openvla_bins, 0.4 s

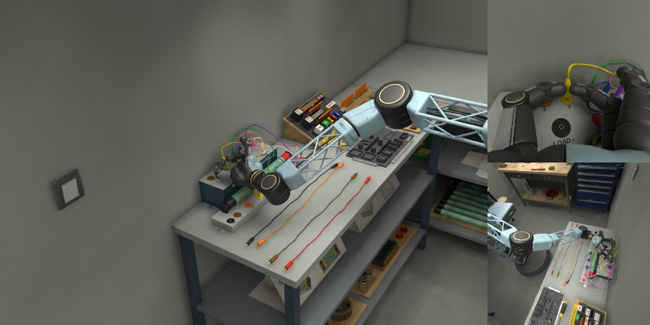R -67 -10 1885, -60 -34 73, 77 -48 41, 3, tips 0 -16 159, 30 94 176, 0 11 161, -30 94 176. Base. Camera 1099, -7 -85 -52

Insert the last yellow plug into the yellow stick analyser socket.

128 130 129 128 128 128 0 128 128 128 128 128 128 128 128 128 128 128 128 128 128 128
